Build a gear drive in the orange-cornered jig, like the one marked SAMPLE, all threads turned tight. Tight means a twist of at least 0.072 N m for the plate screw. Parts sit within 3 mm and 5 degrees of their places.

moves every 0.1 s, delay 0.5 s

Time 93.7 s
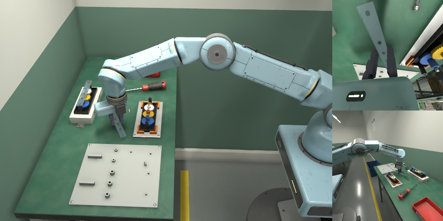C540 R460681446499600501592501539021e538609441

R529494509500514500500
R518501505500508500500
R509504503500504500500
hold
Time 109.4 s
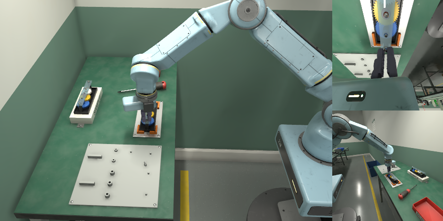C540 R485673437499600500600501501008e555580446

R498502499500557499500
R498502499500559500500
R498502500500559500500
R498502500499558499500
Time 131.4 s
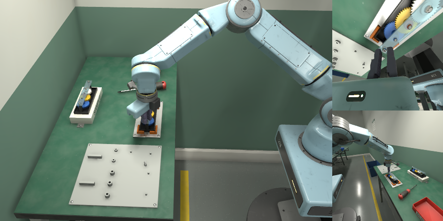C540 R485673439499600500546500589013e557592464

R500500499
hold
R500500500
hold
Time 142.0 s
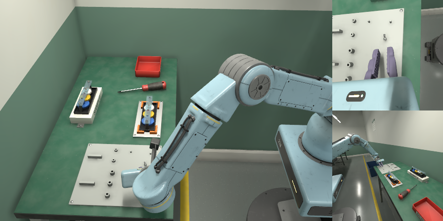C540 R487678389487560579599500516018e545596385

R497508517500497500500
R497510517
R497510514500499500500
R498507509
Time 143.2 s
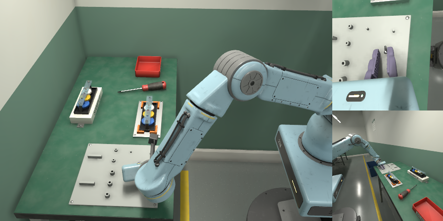C540 R485683399483560578598501521018e543596390

hold
hold
hold
R500495500
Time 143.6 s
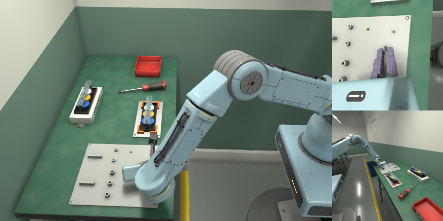C540 R485683399483560578598501521008e543596390

R500488501
R500480504498500500500
R500476509495499499500
R499479520490498497500e507474535
R499484531484497496500
R499489542479496495500
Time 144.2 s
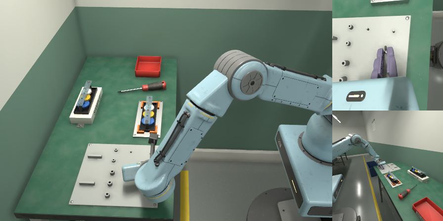C540 R485682399483560578598501521008e544595391

R499493545476495494500
R499494547475495493500
R499494548475495492500
R500494547475495491500
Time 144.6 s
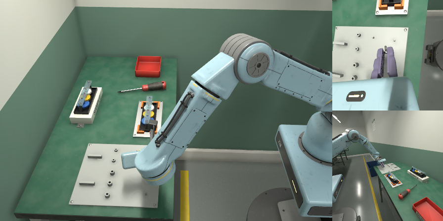C540 R485674403483566573597501522008e546587398

R500493549475495491500
R500492549475495491500
R500492549475495490500
R500492550475495489500
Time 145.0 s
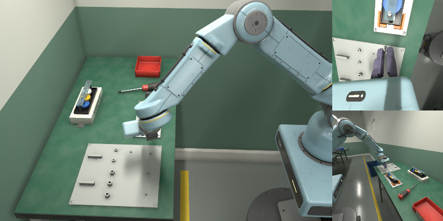C540 R485670422486588546596501529008e552577426

R501491550475494489500
R501494544478495489500
R501498538482496490500
R501506527487496492500
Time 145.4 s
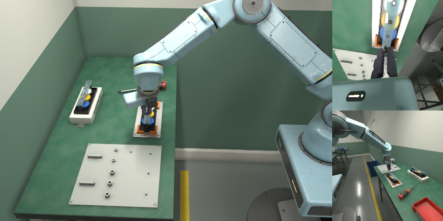C540 R485667443496599511593500536008e559580453

R501514516492497495500
R500517506
R500514503499500499500
R500508501
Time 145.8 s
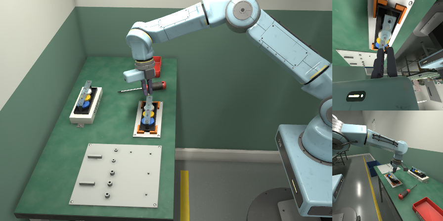C540 R486663464512596475590500543008e558595470

R500504500
hold
hold
hold
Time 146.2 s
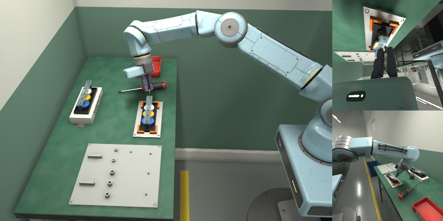C540 R486667473521590463588499547008e554608472

R500501499502499499500
R501502498503499499500
R500503498502500499500
R500504500501500500500
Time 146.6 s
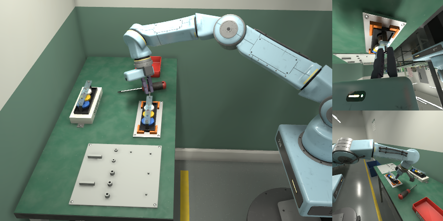C540 R486670473521590462588499547008e553609472

hold
R500502500
hold
hold
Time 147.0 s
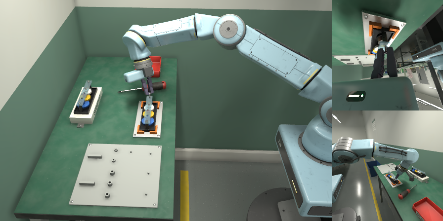C540 R487670472522591465588497547008e553609471

R500500500
R500497500
hold
R500498500
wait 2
R500500500501500500500
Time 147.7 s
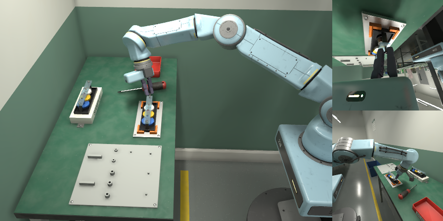C540 R486671473522591465588497547008e553609471

R500501500502500500500
R500503500
R500505500
hold
hold
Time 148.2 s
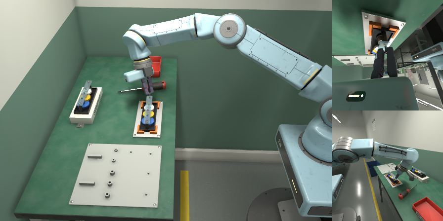C540 R487670473522591466588497547008e553608471

R500499500
R500497500
hold
R500498500
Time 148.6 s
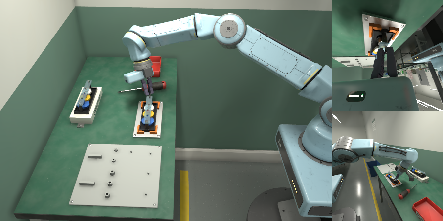C540 R486671473522592467588496547008e553608471

hold
hold
R500501500501500500500
R499501500502500499500
R499503500
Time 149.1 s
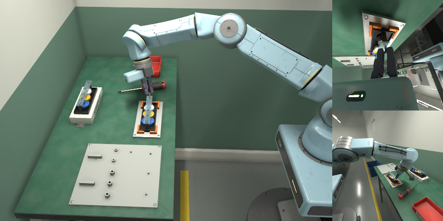C540 R486670473522592467588496547008e553608471

R499505500
hold
hold
R500499500
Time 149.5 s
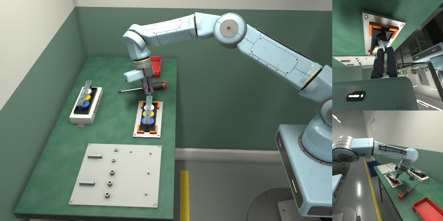C540 R486670473522592467588496547008e553607471

R500496500
hold
hold
hold
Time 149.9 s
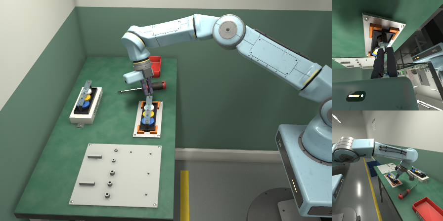C540 R486671473523592468588494547008e552608470

R500500500500500501500
R500501499
R500503499
R500505499
